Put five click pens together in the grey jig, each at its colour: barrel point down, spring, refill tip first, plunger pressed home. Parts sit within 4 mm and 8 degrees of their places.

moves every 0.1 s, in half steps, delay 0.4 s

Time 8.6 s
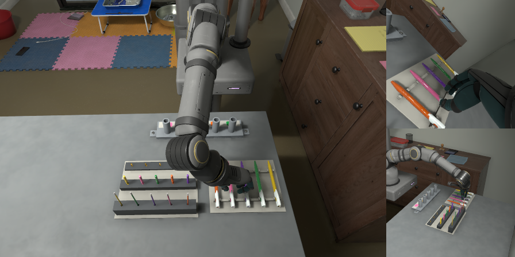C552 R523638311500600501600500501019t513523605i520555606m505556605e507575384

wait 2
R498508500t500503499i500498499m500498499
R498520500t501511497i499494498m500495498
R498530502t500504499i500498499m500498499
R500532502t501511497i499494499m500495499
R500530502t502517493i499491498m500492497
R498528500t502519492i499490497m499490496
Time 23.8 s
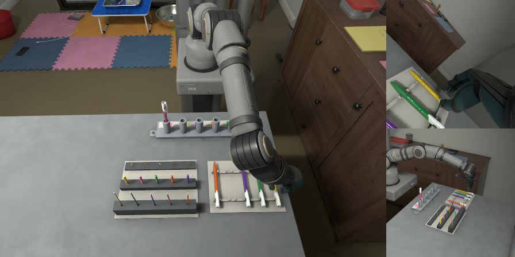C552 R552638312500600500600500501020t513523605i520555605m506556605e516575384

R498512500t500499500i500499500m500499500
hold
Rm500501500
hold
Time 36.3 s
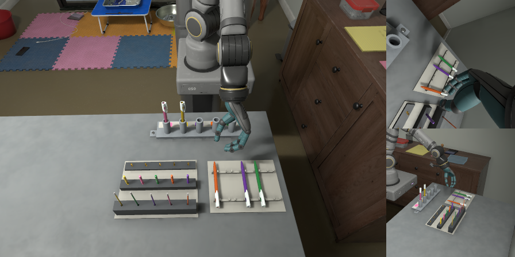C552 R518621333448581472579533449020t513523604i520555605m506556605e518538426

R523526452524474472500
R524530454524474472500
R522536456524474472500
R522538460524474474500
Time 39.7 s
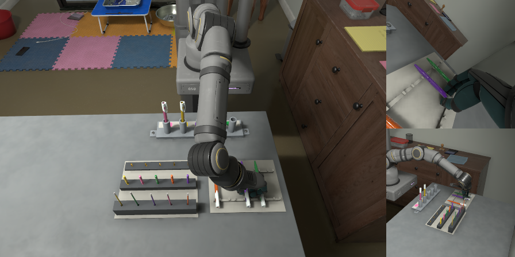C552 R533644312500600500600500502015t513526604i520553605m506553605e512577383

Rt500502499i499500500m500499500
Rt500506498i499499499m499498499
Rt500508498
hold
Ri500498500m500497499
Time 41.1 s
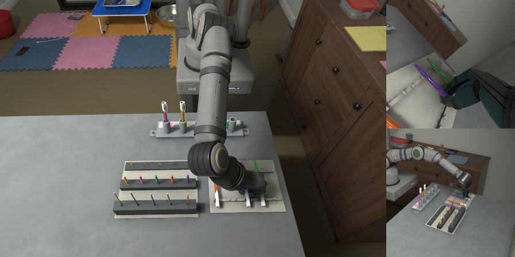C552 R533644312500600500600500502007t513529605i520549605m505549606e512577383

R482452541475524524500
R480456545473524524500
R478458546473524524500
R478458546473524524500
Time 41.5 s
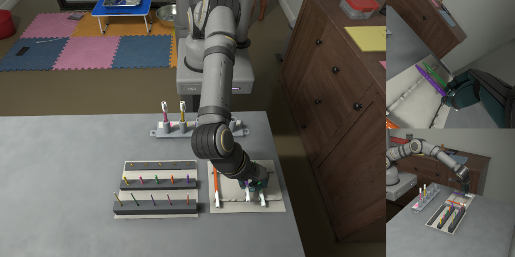C552 R532636313493600493600506495007t513530605i520549606m505549606e515565389

R478458544473524524500
R480460543476526526500
R480460543476526526500
R480460543474526526500
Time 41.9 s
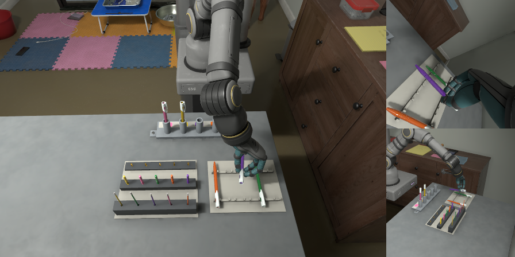C552 R528628320477595479596518478007t513530605i520549606m505549606e518548405

R480460541473524524500
R483464537475522522500t499505498i500498499
R485470533479520519500
R484474531481520519500
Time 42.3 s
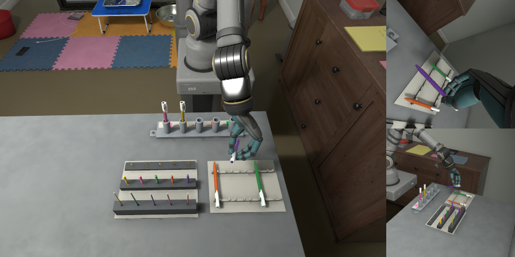C552 R524620328458586469587528459007t513530605i520549606m505549606e518539421

R483476533479522521500
R481476533475524524500e447498522
R481476533472524526500e458500516
R481480533469524525500
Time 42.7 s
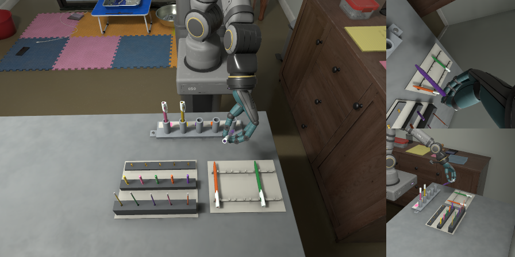C552 R520613335443573464576531443007t513530605i520549605m505549606e513535434

R481484533469526525500
R481490535471526524500
R481494535472526526500
R479496535472526526500
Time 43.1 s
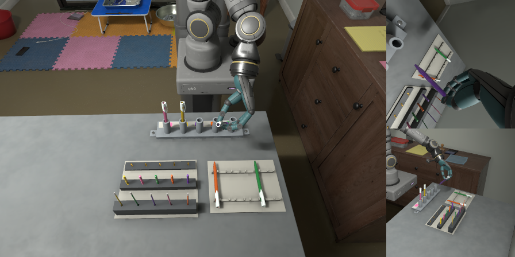C552 R517609342428559464563532429007t512530604i520549605m505549606e504535439

R479496535471526524500
R479498535473524524500
R479498535473524524500
R479500535474526526500
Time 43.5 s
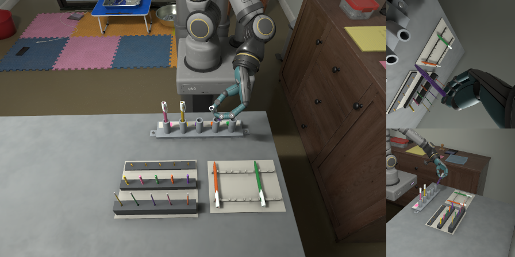C552 R513607348415541467546526415007t512530604i520549605m505549606e504535439

R479502535473526524500
R481506533475524524500
R482510527479520519500
R487512518484516515500
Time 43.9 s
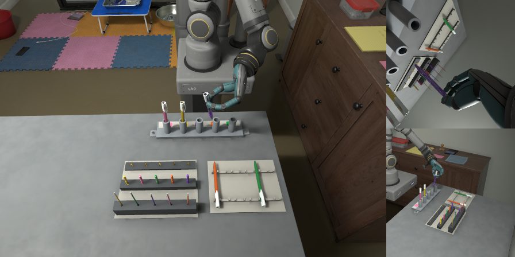C552 R509605355406521475529516406007t512530604i520549605m505549606e512535438

R491508509
R495504505497504505500
hold
hold
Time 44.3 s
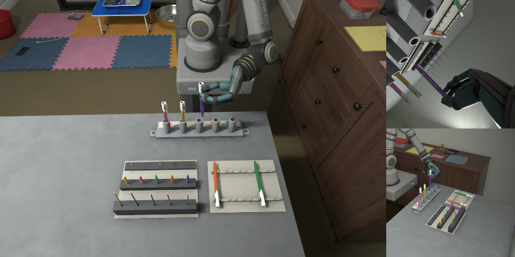C552 R505606362401504487513504401007t512530604i520549605m505549606e525537435

hold
Rt501505499m500497498
hold
R497500496
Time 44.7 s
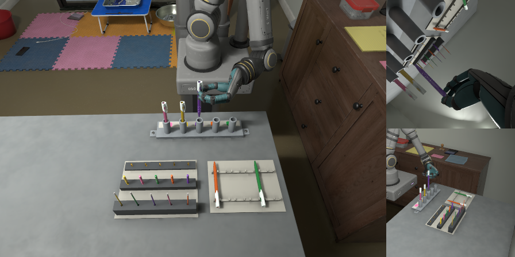C552 R504607364400500491509500400007t512530604i520549605m505549606e529539433

hold
hold
hold
R500508500503500495500
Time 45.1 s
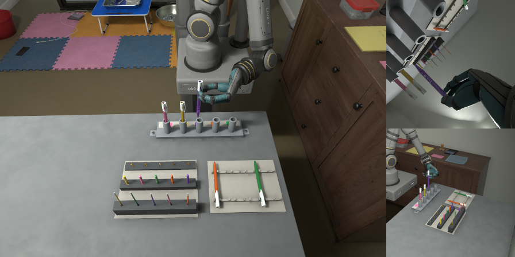C552 R504607364400500491509500400007t513529605i520549605m505548605e529539433

R502516500505500493500
R500524500
R500528498
R498536498
R498544498
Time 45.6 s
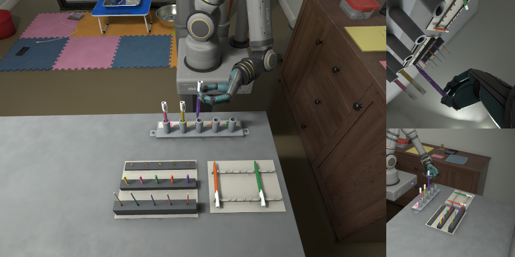C552 R504607363400500491509500400007t513529605i520549605m505548605e530539433

R498552500
R500552500
R500544498
R498532498
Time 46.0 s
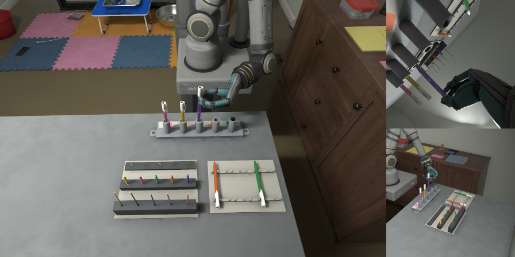C552 R505612363400502492508502400007t513529605i520549605m505548605e534541432

R498520498
R498512498
hold
hold
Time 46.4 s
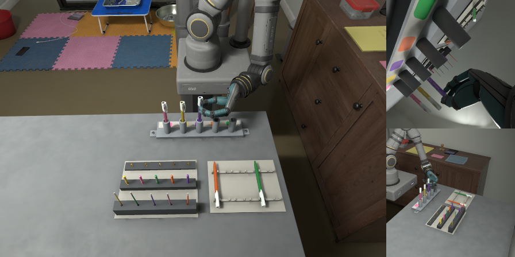C552 R505621363400502492508502400007t513529605i520549605m505548605e542547428

hold
Rt500504499m500499500
R500500500t500501500i500499500
Rt500499500i500501500m500501500
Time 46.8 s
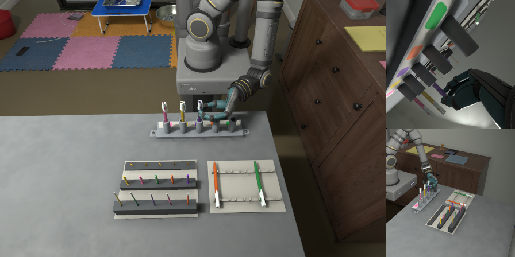C552 R505624363400502492508502400007t513529605i520549605m505548605e545549427

Rt500499500i500502500m500501500
Rt500498500i500503500m500502500
Rt500498500i500503500m500503500
Rt500495500i500505500m500505500
Rm500505500
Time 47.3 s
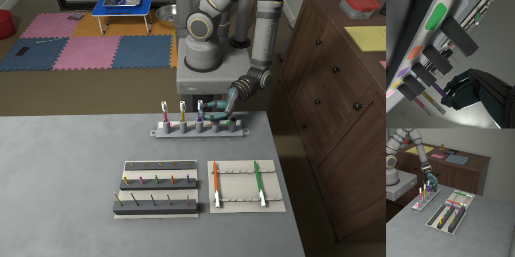C552 R505624363400503492509502400009t513528605i520549605m505549605e545549427

hold
hold
hold
hold
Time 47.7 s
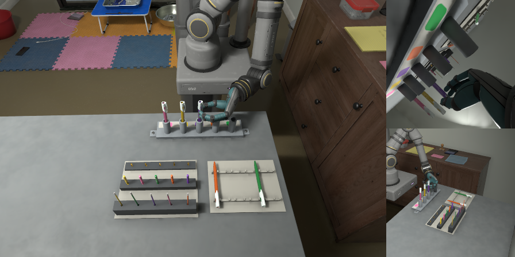C552 R505624363400503492509502400014t512526605i520553605m505552605e545549427

R502498500
R516490500
R531478502502500498500
R535466501507494493500
R530456500514488488500
R520450497520482483500
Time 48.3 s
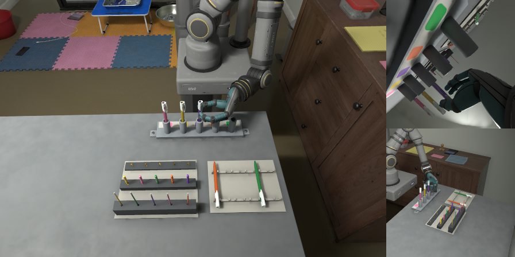C552 R505624363400503492508502400020t512523605i520555605m506555605e545549427

R509446495525478478500
R503448493527474476500
R499450490526474474500
R500462484526474474500
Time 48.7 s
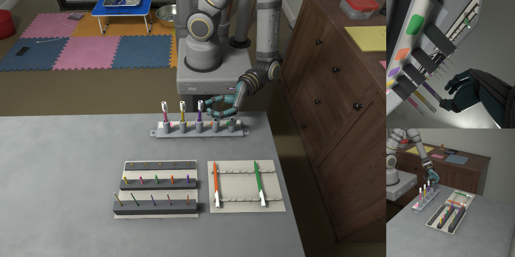C552 R511619364401507488512505401020t512523605i520555605m506555605e538543431

R498478474527474476500
R499498464527474476500
R497512454527474476500e453506507
R497520450526474474500
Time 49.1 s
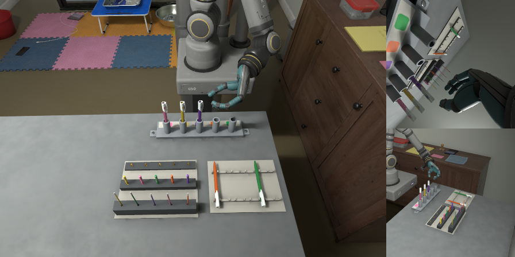C552 R513610362406524476528518406020t512523605i520555605m506555605e513535438

R496524448528474474500
R495524450528474474500
R495524450526476474500
R495524452525476476500
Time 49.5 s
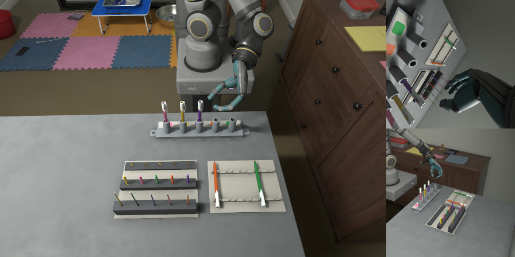C552 R513609356416543468546528416020t512523605i520555605m506555605e498535442

R497522454523476476500
R497516456519478479500e523500466
R498508460514482484500
R497508468512486486500
